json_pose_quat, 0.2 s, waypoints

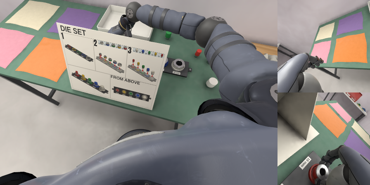R 625 -77 44, -1 0 -100, 39 92 0, 30, tips 16 24 124, 24 69 125, 6 69 125, -10 43 56, -22 42 51. L 455 435 333, 0 0 -100, -100 0 0, 96, tips 15 12 123, 21 -106 124, 4 -106 125, -13 -107 122, -28 -104 102. Base. Head -20 66. Camera 107 -20 575, 38 -14 -91, -34 -94 0
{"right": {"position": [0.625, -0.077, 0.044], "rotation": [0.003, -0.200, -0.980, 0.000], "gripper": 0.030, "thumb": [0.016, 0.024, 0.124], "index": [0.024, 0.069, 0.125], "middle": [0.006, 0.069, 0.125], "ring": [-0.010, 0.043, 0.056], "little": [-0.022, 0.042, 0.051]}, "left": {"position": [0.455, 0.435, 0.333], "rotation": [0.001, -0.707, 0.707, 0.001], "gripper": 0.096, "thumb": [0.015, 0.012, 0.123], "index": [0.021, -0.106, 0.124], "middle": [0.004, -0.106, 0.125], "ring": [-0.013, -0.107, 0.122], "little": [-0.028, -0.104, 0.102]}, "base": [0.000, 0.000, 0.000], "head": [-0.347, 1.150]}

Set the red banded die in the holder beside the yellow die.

{"right": {"position": [0.624, -0.077, 0.040], "gripper": 0.015, "thumb": [0.018, 0.051, 0.115], "index": [0.022, 0.054, 0.121], "middle": [0.006, 0.054, 0.120], "little": [-0.021, 0.041, 0.051]}, "left": {"position": [0.454, 0.435, 0.333]}}
